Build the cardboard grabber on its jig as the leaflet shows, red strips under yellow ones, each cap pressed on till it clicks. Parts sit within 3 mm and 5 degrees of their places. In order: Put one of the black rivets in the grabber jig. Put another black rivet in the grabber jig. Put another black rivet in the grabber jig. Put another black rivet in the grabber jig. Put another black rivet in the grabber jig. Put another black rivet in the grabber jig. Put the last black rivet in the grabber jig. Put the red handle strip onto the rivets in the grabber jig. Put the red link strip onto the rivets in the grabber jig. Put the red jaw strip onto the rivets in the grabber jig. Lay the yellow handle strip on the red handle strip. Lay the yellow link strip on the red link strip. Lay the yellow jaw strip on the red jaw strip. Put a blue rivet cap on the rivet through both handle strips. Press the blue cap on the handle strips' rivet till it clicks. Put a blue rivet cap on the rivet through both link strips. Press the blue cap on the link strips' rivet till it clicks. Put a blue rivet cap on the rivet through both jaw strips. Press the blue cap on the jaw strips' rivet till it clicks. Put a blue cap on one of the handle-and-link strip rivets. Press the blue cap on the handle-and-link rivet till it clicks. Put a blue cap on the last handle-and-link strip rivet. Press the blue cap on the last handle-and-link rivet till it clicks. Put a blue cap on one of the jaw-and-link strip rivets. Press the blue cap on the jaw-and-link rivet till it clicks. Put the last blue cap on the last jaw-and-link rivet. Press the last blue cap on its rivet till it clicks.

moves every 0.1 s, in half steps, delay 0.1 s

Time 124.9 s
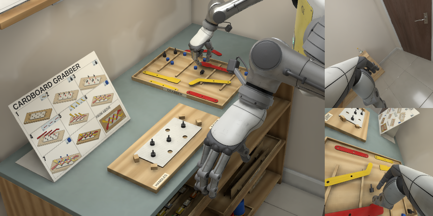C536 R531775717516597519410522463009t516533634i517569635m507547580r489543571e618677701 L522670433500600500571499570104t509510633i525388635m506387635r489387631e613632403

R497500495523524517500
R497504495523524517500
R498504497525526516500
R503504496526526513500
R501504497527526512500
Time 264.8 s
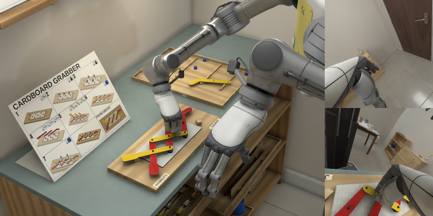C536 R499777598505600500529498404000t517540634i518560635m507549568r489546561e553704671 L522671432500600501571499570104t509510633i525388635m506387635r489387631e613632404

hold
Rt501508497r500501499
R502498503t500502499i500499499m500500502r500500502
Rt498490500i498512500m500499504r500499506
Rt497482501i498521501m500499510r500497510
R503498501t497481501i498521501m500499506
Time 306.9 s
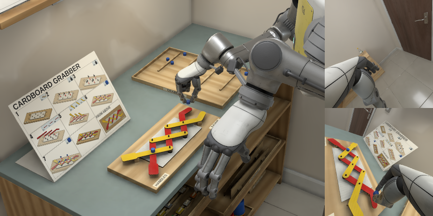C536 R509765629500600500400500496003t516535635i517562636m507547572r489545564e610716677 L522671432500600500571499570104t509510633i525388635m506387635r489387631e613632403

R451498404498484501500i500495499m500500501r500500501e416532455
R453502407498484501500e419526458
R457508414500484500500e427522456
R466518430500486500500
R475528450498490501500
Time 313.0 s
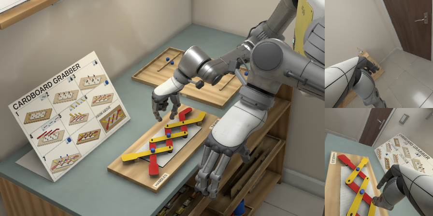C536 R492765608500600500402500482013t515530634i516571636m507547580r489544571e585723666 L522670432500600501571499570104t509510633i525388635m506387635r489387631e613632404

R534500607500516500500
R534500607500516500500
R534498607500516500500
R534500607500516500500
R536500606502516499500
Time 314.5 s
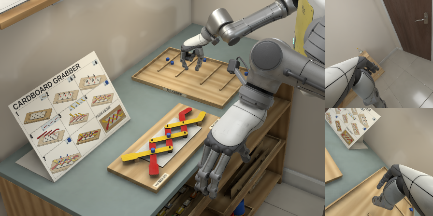C536 R518765690500600500403500525012t515531634i516571636m507547580r489544571e626692693 L522670433500600501571499570104t509510633i525388635m506387635r489387631e613632403

R536498606502518499500
R536498606502518499500
R533498605503516501500
R535500604501516502500
R535500604500516500500
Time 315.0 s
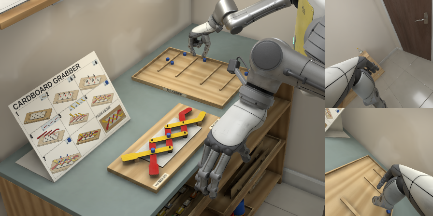C536 R526765718500600500408500539012t515531634i516571636m507547580r489544571e631683696 L522670433500600501571499570104t509510633i525388635m506387635r489387631e613632403

R534506602502516499500
R529520594502516499500
R527540577502516499500
R519552551503514501500
R511556528503510501500
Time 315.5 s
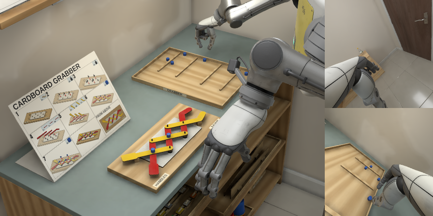C536 R534770742500600499414500551012t515531634i516571636m507547580r489544571e629680698 L522670433500600501571499570104t509510633i525388635m506387635r489387631e613632403

R506550510
R503538501
R499520498
hold
hold
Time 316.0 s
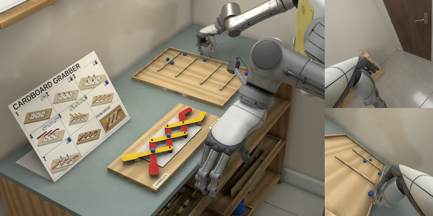C536 R535780744500600500416500554012t515531634i516571636m507547580r489544571e625689695 L522670433500600500571500570104t509510633i525388635m506387635r489387631e613632403

hold
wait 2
R503498496
hold
R503498496
hold
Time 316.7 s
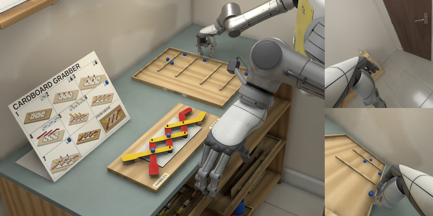C536 R535780744500600500416500554012t515531634i516571636m507547580r489544571e626689694 L522670433500600500571500570104t509510633i525388635m506387635r489387631e613632403

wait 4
R496508493498502501500i500499500
R493516488
R494520490
R500516496
R502512499
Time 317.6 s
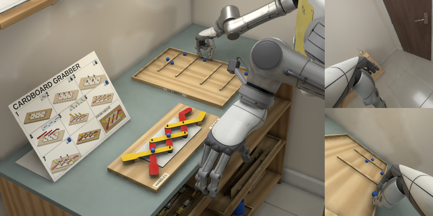C536 R534783742499600499416500555012t515531634i516571636m507547580r489544571e624692693 L522670433500600500571500570104t509510633i525388635m506387635r489387631e613632403

R502506499
hold
hold
Rt500502500i500497500
R503500501t501505500i501494500
Ri501493500
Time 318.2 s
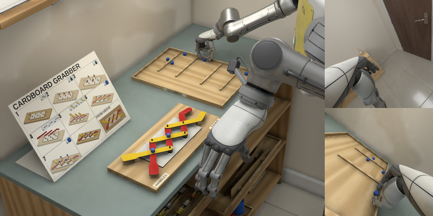C536 R534785742499600500416500555012t515531634i516570636m507547580r489544571e624694692 L522670433500600500571499570104t509510633i525388635m506387635r489387631e613632403

Rt501505500i501493499
Rt501504500i501493499
Rt500502500i500495500
Rt500504499i500495499m500500499r500500499
Rt501508497i501491497m500500496r500500497
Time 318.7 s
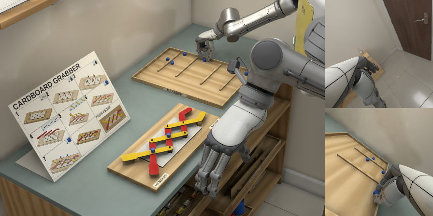C536 R534785742499600500416500555004t516536635i517564636m507547580r489544571e624694692 L522670433500600500571499570104t509510633i525388635m506387635r489387631e613632403

Rt501509497
R502500499t501511497i502489497m500500496r500500497
Rt501510498m500500497r500500497
Rt501510498m500500497r500500497
Rt501510497m500500497r500500497
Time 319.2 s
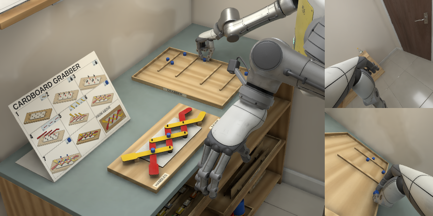C536 R534785742499600500416500555002t516537634i517563636m507547576r489544568e624694692 L522670433500600500571499570104t509510633i525388635m506387635r489387631e613632403

R502498499t500509498i501490497m500500497r500501497
R502480499t500508498i501491497m500500497r500501497
R501458497t500507498i501492497m500500497
R500434491500498500500t500507498r500501498e522450522
R498422480t500507498i501493498r500501500
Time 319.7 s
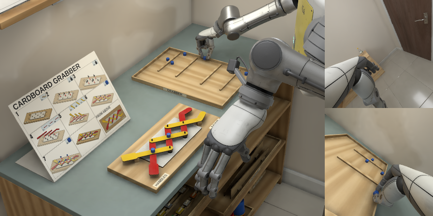C536 R534781742499600500416500555003t516536635i517562636m507548571r489545563e625691693 L522670433500600500571500570104t509510633i525388635m506387635r489387631e613632403

R494422456500498500500t500507498i501494498m500500501
R487436427t500507498r500500501
R483460407500496500500t500507498m500500502r500499501
R480482397t500506498r500499501
R477496392
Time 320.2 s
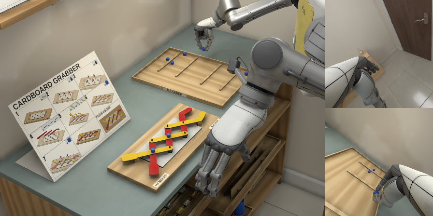C536 R531765729500600500415500553003t516536635i517563636m507548571r489545563e633684695 L522670433500600500571500570104t509510633i525388635m506387635r489387631e613632403

R477498392498498501500t500506498r500500501
R478498391498496501500t500506499
R479498393t500506499e490538478
R479500393499498498500t500506499m500500501
R479500393499496498500
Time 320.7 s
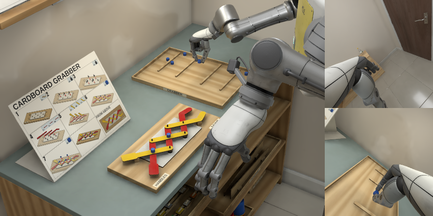C536 R525765701499600500414499552003t516536635i517563636m507548572r489545564e634696688 L522670433500600500571500570104t509510633i525388635m506387635r489387631e613632403

R479500393
R478498394
R479500393498498501500
R480500394498496501500e466550464
R478498394e462548464
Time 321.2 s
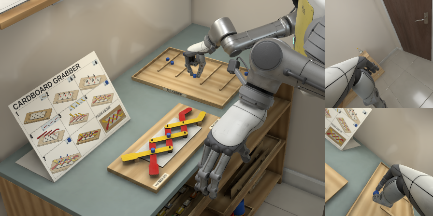C536 R519765673500600500413500550003t516536635i517563636m507548573r489545564e628709680 L522670433500600500571499570104t509510633i525388635m506387635r489387631e613632403

R479498395500496500500e456550458
R480498394e455550452
R480500394e453550448
R478498394498498501500e451548445
R479500395e449546441
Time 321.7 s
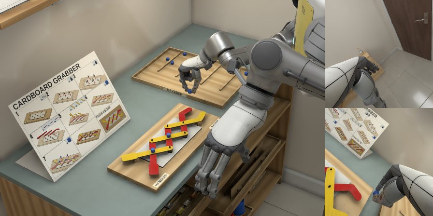C536 R513765646500600500412500548003t516536635i517563636m507548573r489545564e617722668 L522670432500600500571499570104t509510633i525388635m506387635r489387631e613632403

R481504399499496498500t500507498i501494499e451540440
R484510408e456534442
R486520425e468526451
R491530446498498501500
R494534469
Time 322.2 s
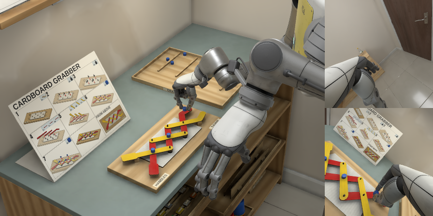C536 R507767621500600500411500546003t516536635i517563637m507548573r489545564e605732653 L522671432500600501571499570104t509510633i525388635m506387635r489387631e613632403

R499532487t500506499i501493498
R501520497t500506499
Rt500506499
Rt500506498
Rt500506498
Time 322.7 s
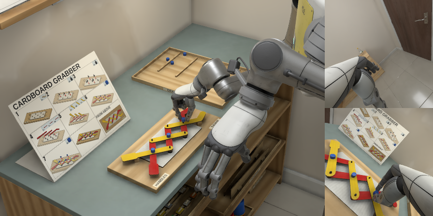C536 R506773616500600500411500545003t516536635i517563636m507548573r489545564e605733650 L522671432500600501571499570104t509510633i525388635m506387635r489387631e613632403

Rt500506498
Rt500506498
R503498505t500506498
Rt500506499
R502500503t500506499
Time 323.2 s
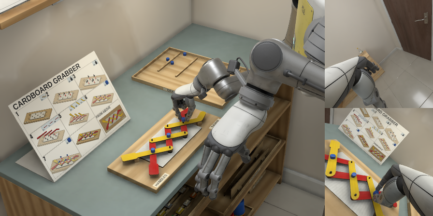C536 R506773616500600499411500545003t516536634i517563636m507548573r489545564e605733650 L522671432500600501571499570104t509510633i525388635m506387635r489387631e613632403

Rt500506499
Rt500506498
Rt500506498
Rt500506498
Rt500506499
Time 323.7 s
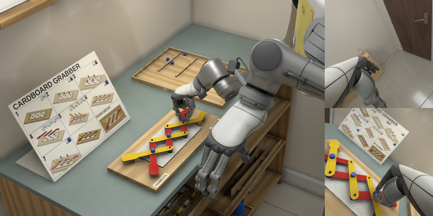C536 R506773617500600499411500545003t516536635i517563636m507548573r489545564e605733650 L522671432500600501571499570104t509510633i525388635m506387635r489387631e613632403

Rt500506499
Rt500506499
Rt500506498
Rt500506498
Rt500506498
